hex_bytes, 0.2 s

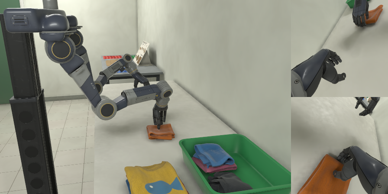R 57 552 1216, 2 99 -14, -13 14 98, 42, tips 15 18 125, 21 75 125, 4 75 125, -13 76 122, -28 78 109. L -33 474 1540, 0 100 0, -90 0 43, 40, tips 15 -20 124, 21 -75 126, 4 -75 125, -12 -74 122, -28 -77 109. Base. Camera 1377, 0 31 95, 100 1 0

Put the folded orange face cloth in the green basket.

8018018248008008008F6800800800800800800800800800800800800800800800800800800800800800956800800800800800800800800800800800800800800800800800800
